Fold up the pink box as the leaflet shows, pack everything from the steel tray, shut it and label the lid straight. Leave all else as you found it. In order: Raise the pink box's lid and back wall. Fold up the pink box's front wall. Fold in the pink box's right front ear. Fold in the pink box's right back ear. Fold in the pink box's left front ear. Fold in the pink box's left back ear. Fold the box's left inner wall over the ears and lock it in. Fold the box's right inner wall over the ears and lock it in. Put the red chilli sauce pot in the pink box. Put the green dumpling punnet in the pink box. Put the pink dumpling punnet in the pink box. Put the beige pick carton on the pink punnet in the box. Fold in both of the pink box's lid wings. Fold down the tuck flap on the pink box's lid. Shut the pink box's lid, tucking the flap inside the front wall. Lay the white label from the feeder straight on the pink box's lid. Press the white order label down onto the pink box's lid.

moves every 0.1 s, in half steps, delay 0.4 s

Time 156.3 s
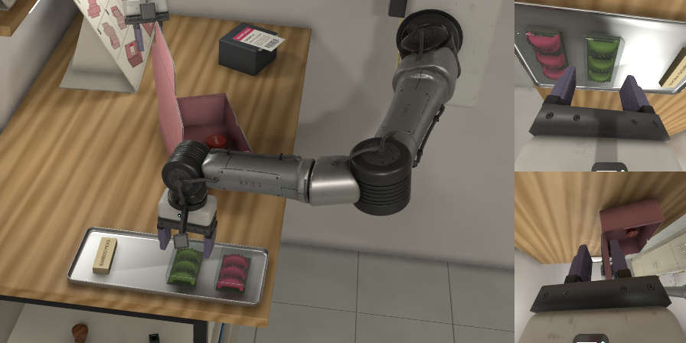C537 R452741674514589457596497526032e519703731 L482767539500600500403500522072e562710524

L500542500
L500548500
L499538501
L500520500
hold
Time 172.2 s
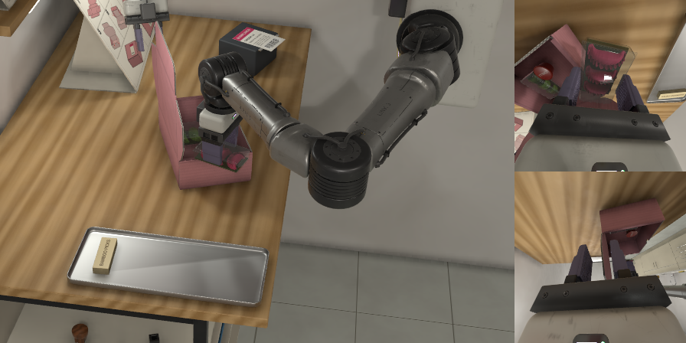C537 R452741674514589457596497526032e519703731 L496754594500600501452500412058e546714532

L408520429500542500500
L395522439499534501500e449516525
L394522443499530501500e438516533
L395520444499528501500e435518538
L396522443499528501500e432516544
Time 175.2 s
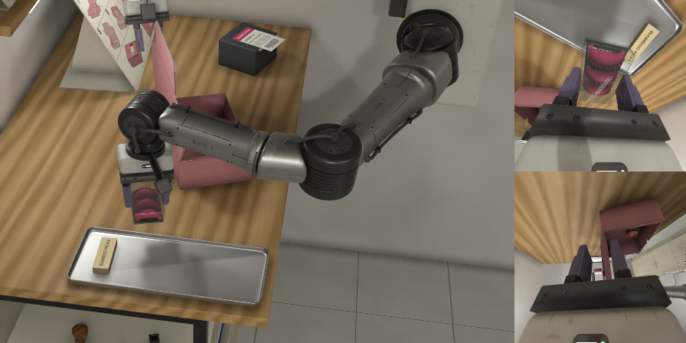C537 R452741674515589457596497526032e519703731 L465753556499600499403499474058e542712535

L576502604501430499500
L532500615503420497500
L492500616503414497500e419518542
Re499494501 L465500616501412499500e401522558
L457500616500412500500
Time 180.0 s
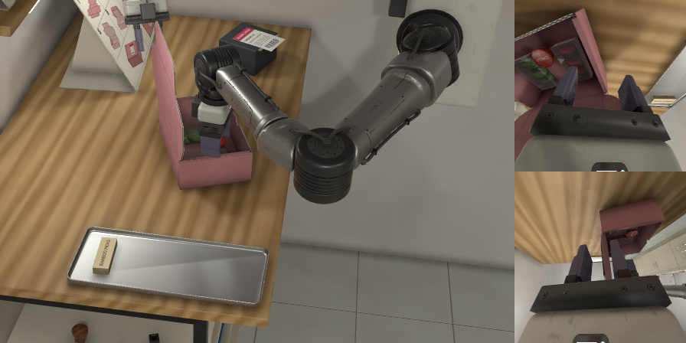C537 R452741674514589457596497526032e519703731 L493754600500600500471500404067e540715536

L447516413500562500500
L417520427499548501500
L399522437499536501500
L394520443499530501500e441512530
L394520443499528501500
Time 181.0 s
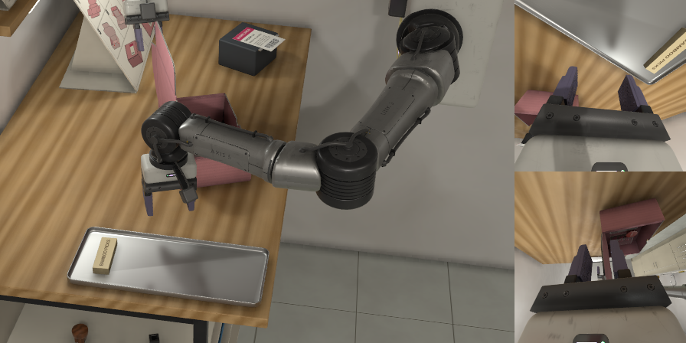C537 R452741674514589457596497526032e519702731 L470761558500600500403500477067e549713530

L436512469499516501500
hold
hold
L500500500
hold
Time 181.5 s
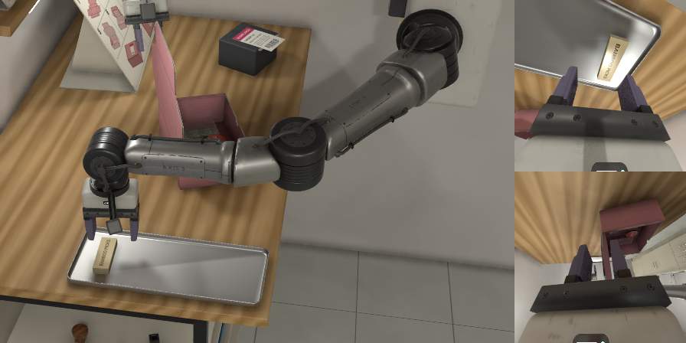C537 R452741674514589457596497526032e519703731 L446767544501600501400501500067e529717546

L497500503500500500485
L499512501
L500530500
L501544499500502500500
L500546500
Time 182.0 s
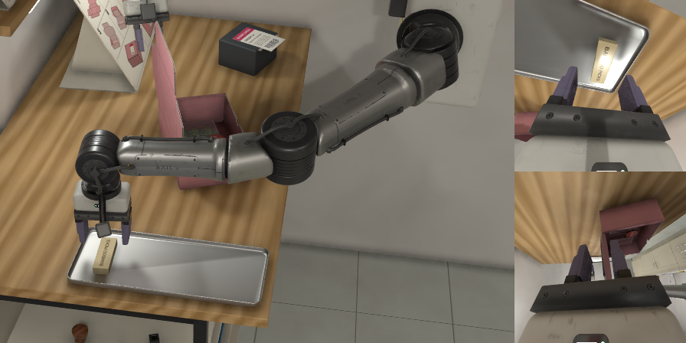C537 R452741674514589457596497526032e519703731 L444767544500600500400500501067e525717551

L500542500
L500534500
L500524500
hold
hold
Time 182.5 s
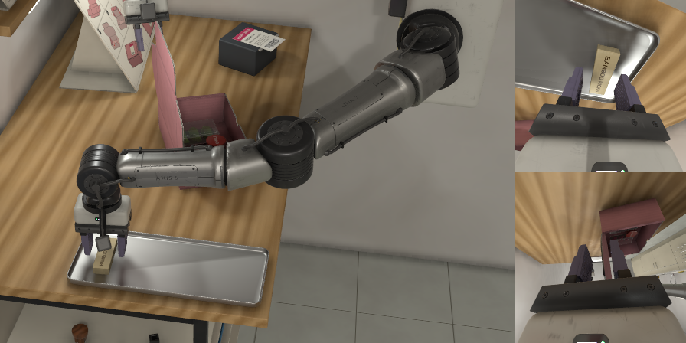C537 R452741674514589457596497526032e519703731 L444776544500600500400500502052e524720552

hold
L500500500500500500473
hold
L500500500
hold
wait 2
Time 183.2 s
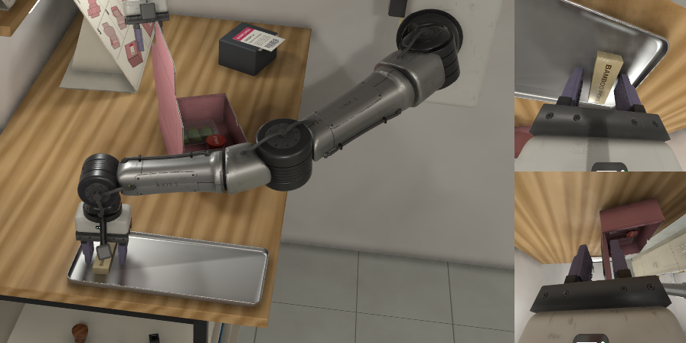C537 R452741674514589457596497526032e519702731 L444780544500600500400500502052e524722553

hold
hold
hold
L500500500500500500494
hold
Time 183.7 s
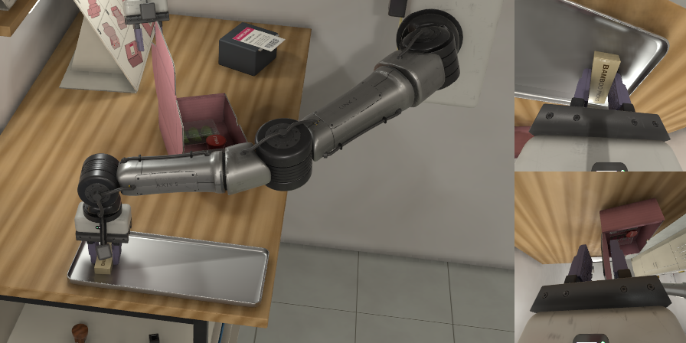C537 R452741674514589457596497526032e519703731 L444780544500600500400500502029e524722553

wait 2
L500476500
L500438500
L504410502e512458475
L511404503500496500500e518454470
L535424517500486500500
L566450537500476500500
L594470552501468499500
L610486562501460499500
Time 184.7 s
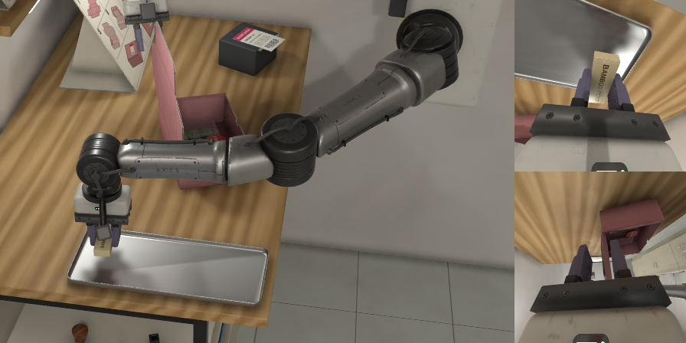C537 R452741674514589457596497526032e519703731 L444766544500600500400500502029e525718550

L622498568501456499500
L626502572501454499500
L627502574503452497500
L623502578503450497500
L608502586503442497500
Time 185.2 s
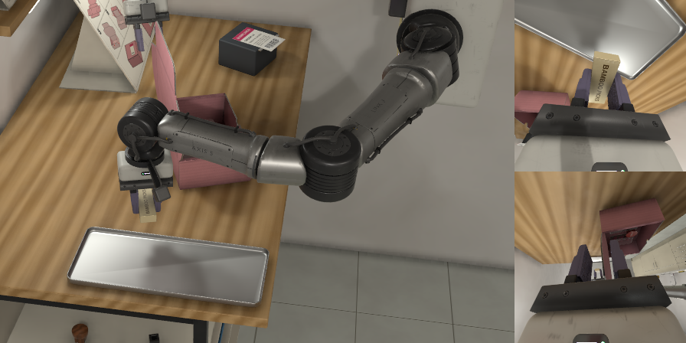C537 R452741674515589457596497526032e519703731 L462756554499600499402499479029e542713535

L573500601501428499500
L532500615503418500500e454514523
L490500620503412500500e419518542
L465500619501412499500e400526559
L454500615501412499500
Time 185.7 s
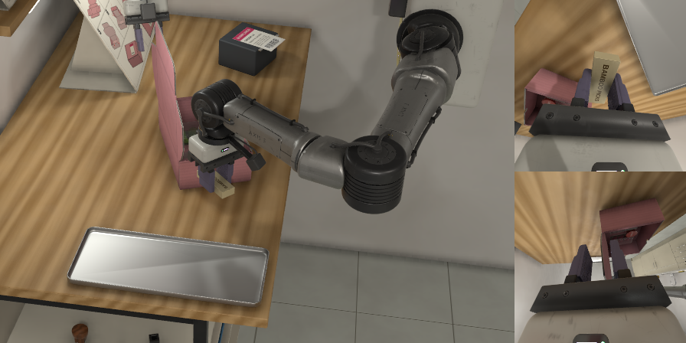C537 R453741674515589457596497526032e519703731 L496756576500600499425499434029e559710525

L457504610500414500500
L463520593500426500500
L473536571501444501500
L486546538501470501500
L497550511
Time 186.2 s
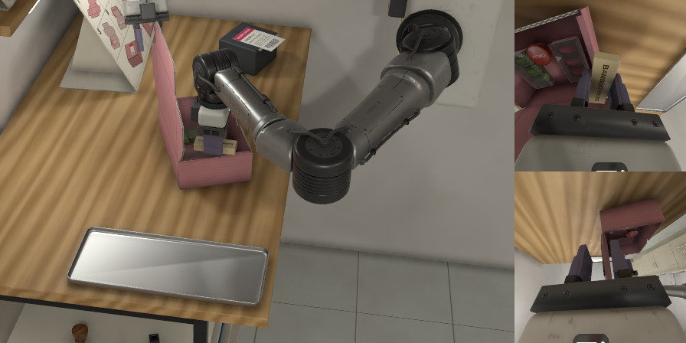C537 R452741674514589457596497526032e519703731 L491756606500600500494500400029e540715537

L500550497
L500544497
L500534500
L500522500
L500512500
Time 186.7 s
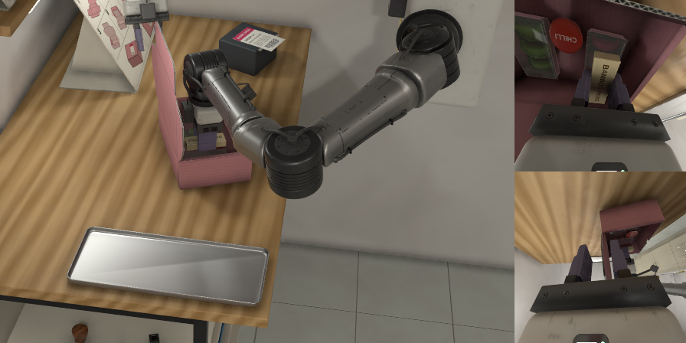C537 R452741674514589457596497526032e519703731 L486766618500600500527500404029e528723548

hold
hold
L500498500500500500515
hold
hold
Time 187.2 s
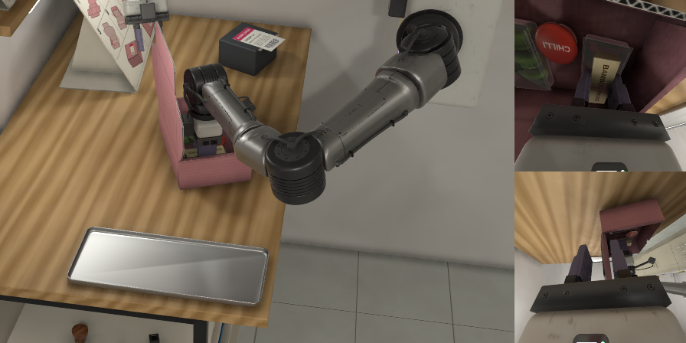C537 R452741674514589457596497526032e519703731 L486773618500600500527500404029e529726548

L500500500
hold
hold
hold
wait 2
L500472500
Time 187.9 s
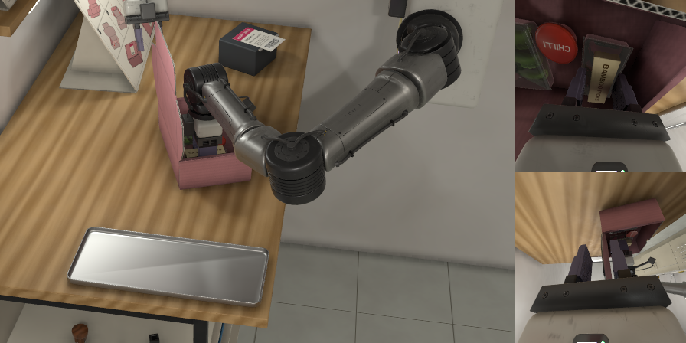C537 R452741674514589457596497526032e519703731 L486773618500600500527500404044e529726548

L500432500e493464495
L499404493503506503500e499454487
L501400486504514507500
L503418470511532517500
L506440456517550530500
L508460444521562538500
L508472441522564539500
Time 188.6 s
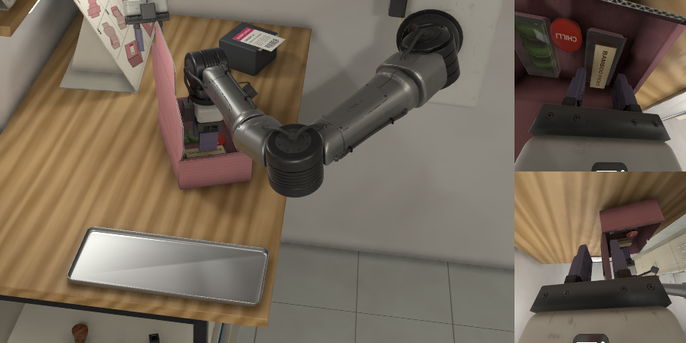C537 R452741674514589457596497526032e519703731 L486761618499600501525501403044e529720547

L507478442524564538500
L508476444524564538500
L511476447522564539500
L512476445522564539500
L511478447521562538500
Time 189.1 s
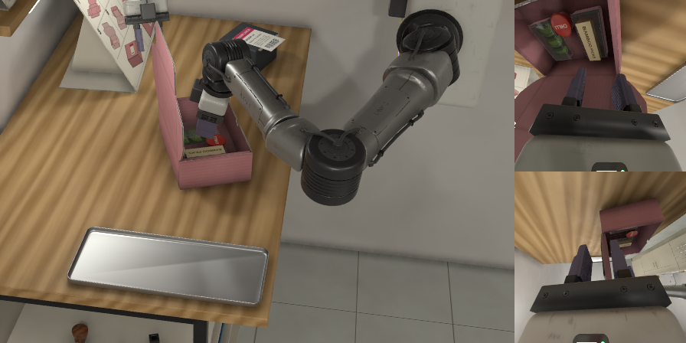C537 R452741674514589457596497526032e519703731 L488746606478595521480517404044e546713532

L511476450520558536500
L504482451520556533500
L488492446518554532500
L467504449514546528500
L442520463509526516500
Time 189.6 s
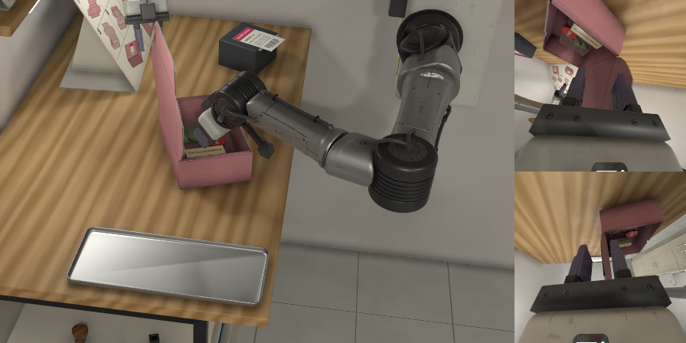C537 R452741674514589457596497526032e519703731 L490740592470578556426517436044e572705520

L439528477
L462520491
hold
hold
hold
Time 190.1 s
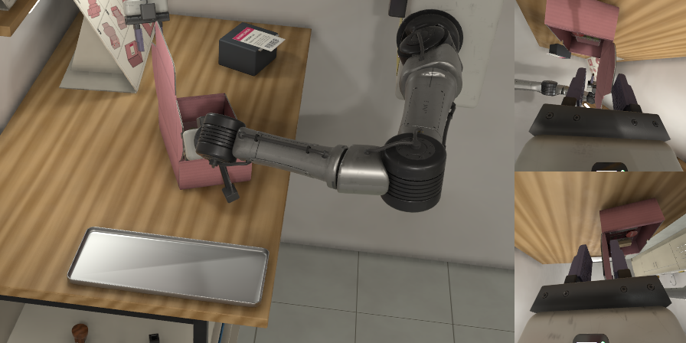C537 R452741674514589457596497526032e519703731 L484739579480562576404503472044e572705520

L500500503
R498500504 L497500506500502500500 B500500501
R500500508 L494500508 B499500503
R499500514500502500500 L490498509500502500500 B499500506
R498500518500504500500 L488500514500502500500 B498500508
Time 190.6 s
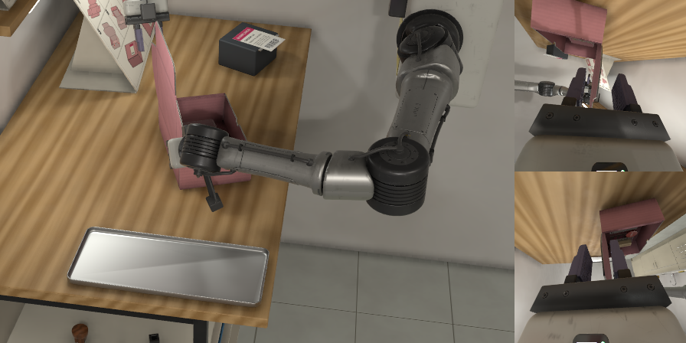C537 R452741674514589457596497526032e519703731 L480742578480561576404503473044e568708522

R496500522500504500500 L484500518500504500500 B498500509
R496500525500504500500 L481500523500504500500 B498500511
R494500529500506500500 L478500526500506500500e471504510 B497500513
R493500534500506500500 L476500527499506501500e464508514 B496500514
R496500537500506500500 L473500530499506501500e463512515 B496500515
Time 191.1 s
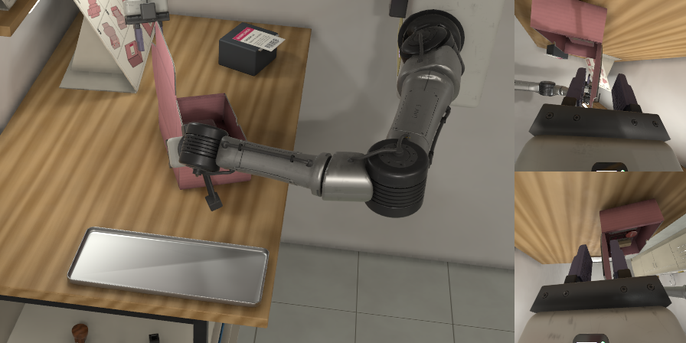C537 R452741674514589457596497526032e518703732 L480741578480561576404503473044e568709522

R495500542500508500500 L472502534500506500500e461512517 B496500517
R492500545500508500500 L467498538500508500500e454514521 B496500519
R492498548500508500500 L466500540500508500500e452516522 B496500520
R494498549500508500500 L464500544500508500500 B495501522
R493500552500508500500 L463500545500508500500 B495501522
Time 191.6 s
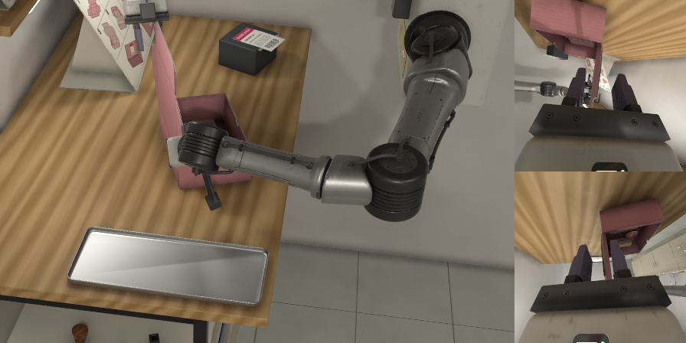C537 R452741674514589457596497526032e517703734 L480742578480562576404502473044e568712523

R492502553500510500500 L461500546500510500500 B494500523
R492500559500510500500 L461500549500510500500 B494500524
R492498562500510500500e505496550 L459500553500510500500 B494501525
R493500558500510500500e509496549 L460500551500510500500 B495501525
R492500556500510500500e509500549 L458500549500510500500 B495501525
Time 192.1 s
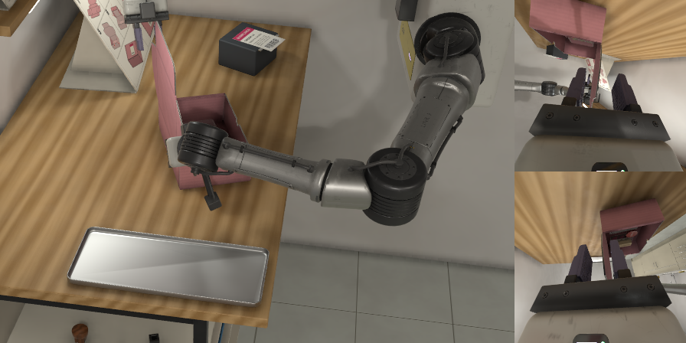C537 R452741674515589457596497526032e515703736 L479741578480562576404502473044e568716524

R492500562500510500500e508502550 L458502552500510500500 B494501525
R493500563500510500500e508500550 L458500555500510500500 B494501525
R492500562500510500500e509500549 L459500553500508500500 B494501525
R492500559500510500500e509500546 L460500551500508500500 B494502525
R490500558500510500500e509500546 L460498548500510500500 B495502524
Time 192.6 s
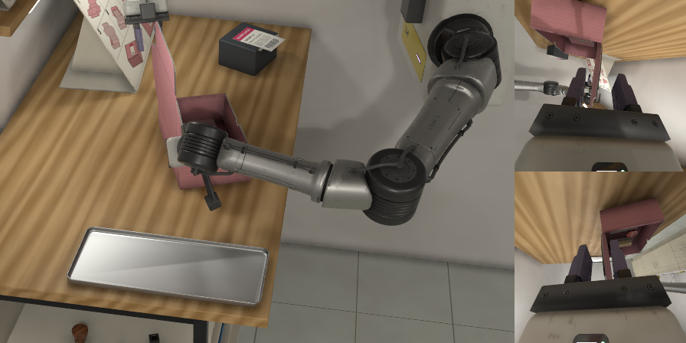C537 R452741674514589457597497526032e514703739 L479741578481562576404502473044e569718528

R492502556500508500500e509500543 L461498546500510500500 B495501523
R492500556500508500500e509500543 L461502549500508500500 B495501522
R493498558500508500500e509500543 L464502549501508501500 B495502522
R495500551500508500500e510500540 L467500544500508500500 B495502521
R495500545500508500500e508500536 L469498537499508501500 B496501519
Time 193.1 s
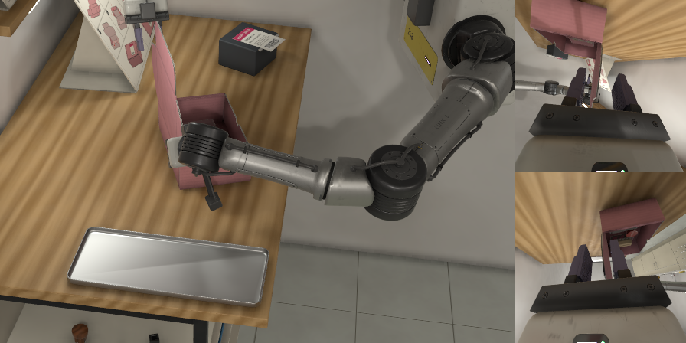C537 R452741674514589457597497526032e512703741 L480741578480562576404503473044e569719533

R494500544500508500500e508500533 L470498538499506501500 B496501518
R494500544500506500500e507500531 L471502537500506500500 B497501517
R494500538500506500500 L475500531500506500500 B497502515
R496502531 L478500526500506500500 B497502513
R496500528500504500500 L481498523500504500500 B497501511
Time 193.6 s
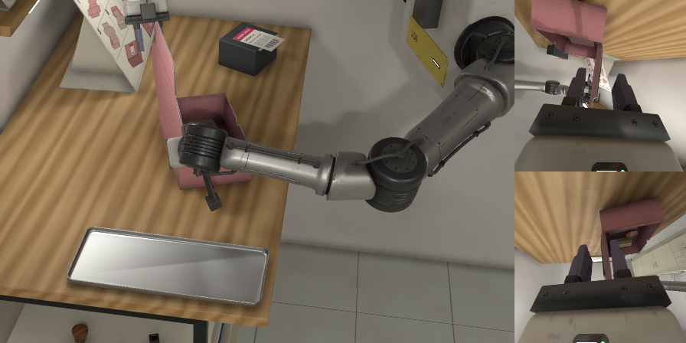C537 R452741674514589457596497526032e511703742 L480741578480562576404502473044e570719538

R498500524500504500500 L485500522500504500500 B498500510
R498500521500504500500 L488502519 B499501508
R497500514 L490500512500502500500 B499501506
R498498507500502500500 L493498504 B499500504
R500500506 L497500506
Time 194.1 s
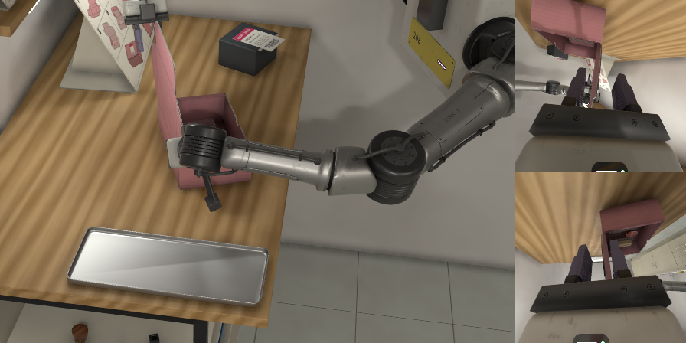C537 R452741674515589457596497527032e511704743 L480741578480562576404502473044e570719542

hold
hold
hold
hold
hold
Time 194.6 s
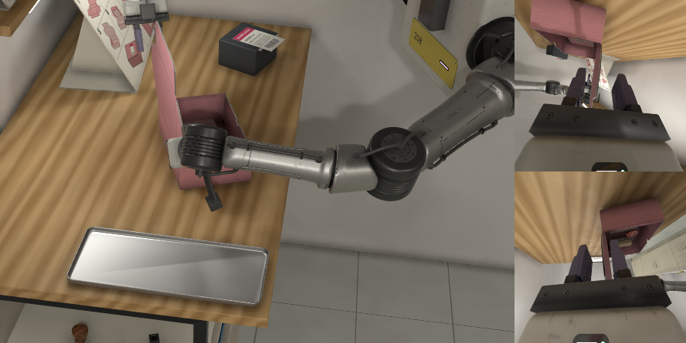C537 R452741674514589457596497526032e510704743 L480741578480562576404502473044e570718544

hold
hold
R507500480500500500494 L497498514500502500482
R514500462499498501500 L492498529500504500500
R516500453 L488498538
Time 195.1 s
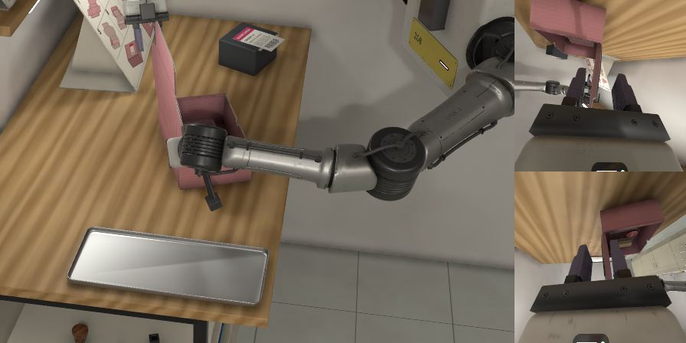C537 R452741674514589457596497526032e511704743 L479742578480562576404502473044e570718544

R515500454 L489500535
R513500452 L490500536
R513500455 L491500535
R510500472 L493500522
hold
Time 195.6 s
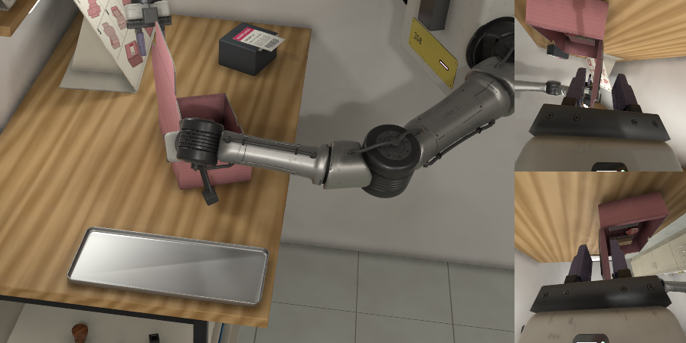C537 R454741668514589457596498527032e510704741 L478741583481562577403502474043e568718546

R500500500 L500500500
hold
hold
hold
hold
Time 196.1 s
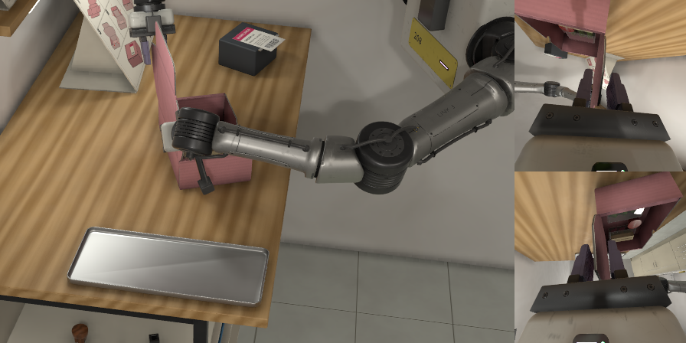C537 R457741659514589457596498527026e509704736 L476741590481562577403502474026e566719549

R499500501
hold
hold
hold
R500500500500500500474 L500500500500500500474
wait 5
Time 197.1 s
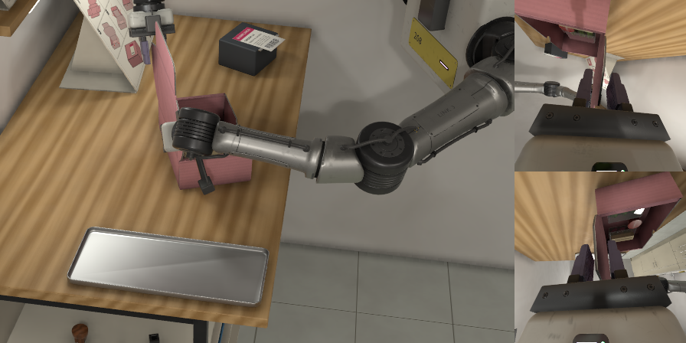C537 R457741660514589457596498527026e509704736 L476741590481562577403502474026e566719549

hold
hold
hold
hold
hold
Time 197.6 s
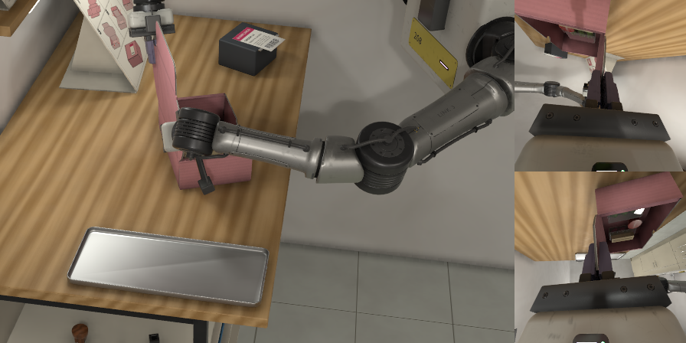C537 R457741660514589457596498527003e509704736 L476741590481562577403502474003e566719549

hold
R506500500500514500500 L506500503500486500500
R511500501501538501500e508488539 L515502508499462501500e548504446
R518502499500556503500e513486553 L525502512499444501500
R521502500500560503500 L530502516499440501500
R520502498500558503500 L526502517499442501500
R516502496499556501500 L522502518499446501500
R514502495499554501500e508482520 L518504519499450501500
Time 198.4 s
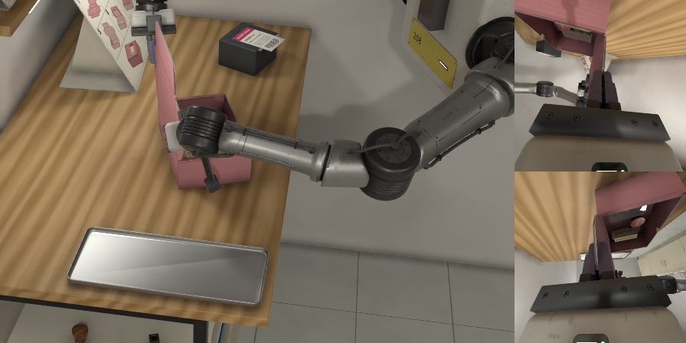C537 R457741660508589456599498515003e510704740 L477741590471562573407501462002e571720544

R514502495499552501500e504478510 L516504521500452500500e507496493
R513502494499550501500e503480503 L515504522500450500500e498522504
R513502494499554501500 L512504525500446500500
R513502494499558501500 L509504527501444501500
R512502489497560503500 L505504526501440501500
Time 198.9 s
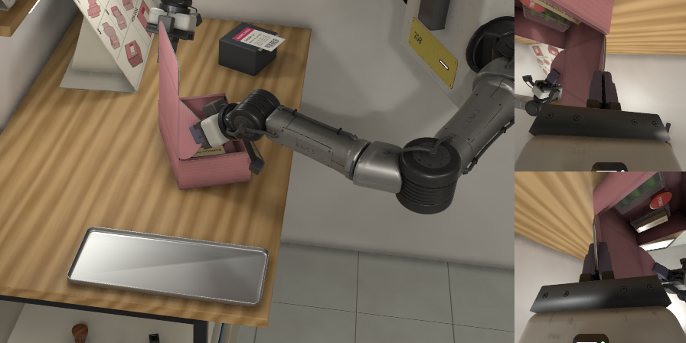C537 R462741660482589457593501464003e512700749 L483741594436560548439499421002e584714531

R510502488497560503500 L500504527503440503500
R509502489496560501500 L499504528503438503500
R508502488496560501500e490490463 L497504527503440503500
R510504491495552507500 L500508524501448507500
R514508495494538514500 L505512520499462514500
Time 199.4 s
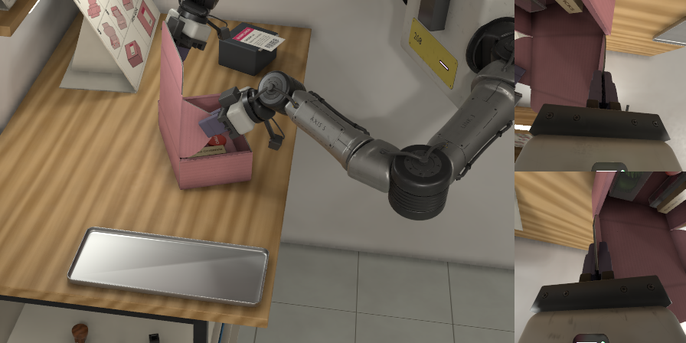C537 R465741658461587470564502423003e512696748 L487741600419558511485498401002e580721536

R520512498491524522500 L512516513496476522500e488524525
R521514502490512528500 L517520509495486527500e499524511
R522516504490506531500 L520524507493494531500e510532505
R522518507491502532500 L520524507490498531500e514534501
R522520507491498532500 L521526505490500531500e516532499
